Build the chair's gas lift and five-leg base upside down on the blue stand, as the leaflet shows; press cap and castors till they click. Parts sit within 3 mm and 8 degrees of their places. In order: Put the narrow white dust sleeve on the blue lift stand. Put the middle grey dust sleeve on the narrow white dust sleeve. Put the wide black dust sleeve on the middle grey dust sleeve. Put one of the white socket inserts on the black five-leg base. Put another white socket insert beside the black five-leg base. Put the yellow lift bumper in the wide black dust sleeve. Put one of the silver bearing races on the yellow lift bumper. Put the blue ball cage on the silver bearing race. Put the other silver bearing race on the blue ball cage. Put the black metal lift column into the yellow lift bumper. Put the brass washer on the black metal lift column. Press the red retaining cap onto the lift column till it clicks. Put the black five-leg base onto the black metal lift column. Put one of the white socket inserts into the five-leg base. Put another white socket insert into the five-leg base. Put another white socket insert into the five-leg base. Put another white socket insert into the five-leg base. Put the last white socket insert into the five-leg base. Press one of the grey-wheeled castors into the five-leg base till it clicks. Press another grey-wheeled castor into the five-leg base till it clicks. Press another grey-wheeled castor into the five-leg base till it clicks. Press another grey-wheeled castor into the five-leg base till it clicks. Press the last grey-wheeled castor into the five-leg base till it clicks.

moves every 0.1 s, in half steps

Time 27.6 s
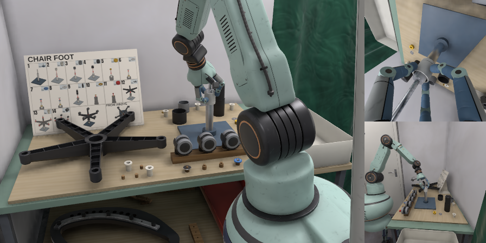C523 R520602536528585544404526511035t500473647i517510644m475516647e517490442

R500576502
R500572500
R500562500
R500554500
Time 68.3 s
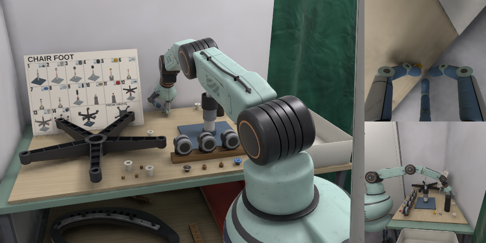C523 R475638602484589544469454583020t500482633i515509633m485509633e510557495

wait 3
R500502500
R500504498
R501504492
R502502486
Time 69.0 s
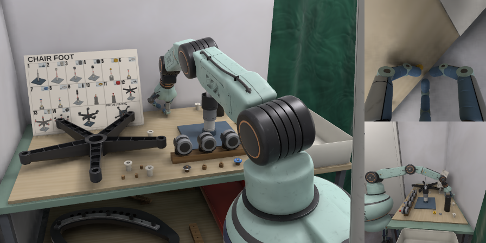C523 R475638601484589544469454583019t500483633i515509633m485509633e510556495

R504502480t500499500
R507502475
R507502471
R506502469
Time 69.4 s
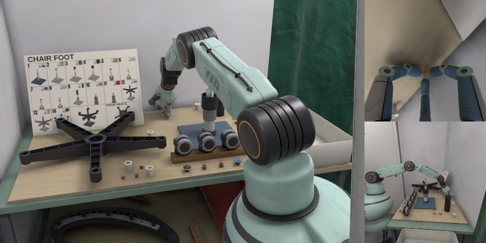C523 R476638596484589544469453583019t500483632i515509633m485509633e509547492

R506502469t500498501
R508502469t500497501
R508504469
R505502470
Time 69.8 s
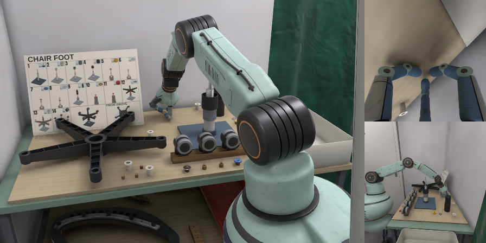C523 R478638589484588544469453583019t500483632i515509633m485509633e508539489

R505502470
R506504469t500497502
R506502469
R507502471t500496502
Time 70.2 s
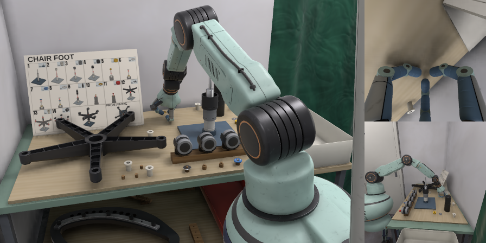C523 R479638582484589544469454583019t500483632i515509633m485509633e508533486

R509504471
R513504474
R514502476
R516502480t500496502
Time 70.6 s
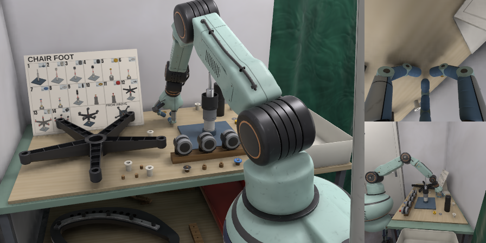C523 R482638577484589544469454583020t500482632i515509633m485509633e508528483

R513504482
R513504486
R510502490
R507502493
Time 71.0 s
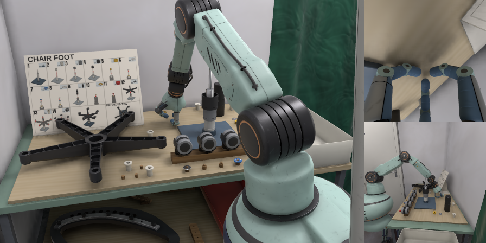C523 R485638573485589543469454583020t500482633i515509633m485509633e509525482

hold
hold
hold
R500484500
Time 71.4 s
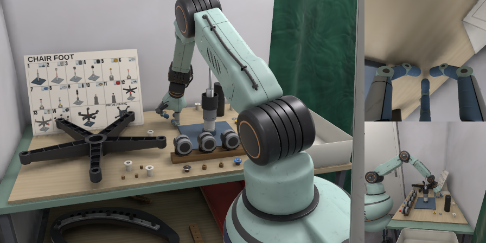C523 R485638573485589543469454583021t500481633i515509633m485509633e509525481

R500466500t500498502
R500456502t500501500
R500460502t500503499
R500476502
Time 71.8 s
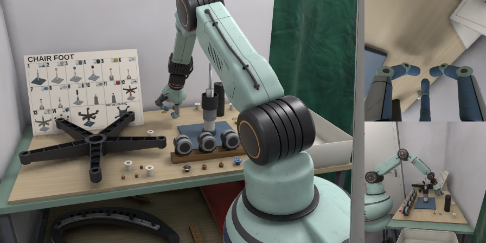C523 R485629573484589544469454583021t500481634i515509633m485509633e510521479

R500492502
hold
R500500500
hold
R500492500
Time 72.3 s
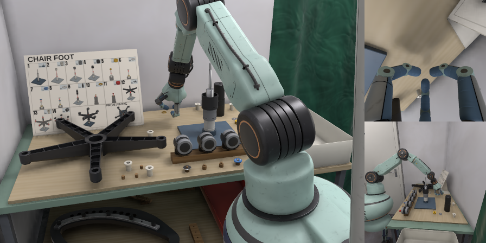C523 R485629573484589544469454583020t500482633i515509633m485509633e510520478

R500482500
R500476500
R500474500
R500476500
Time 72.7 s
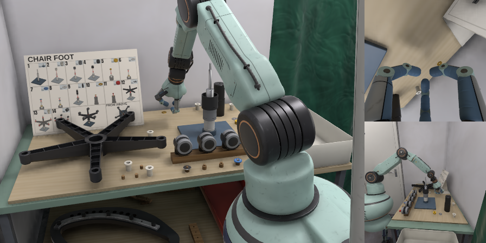C523 R485624573484589544469454583020t500482633i515509633m485509633e511518477

R500480500
R500488500
hold
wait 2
Rt500493506i507504506m493504506
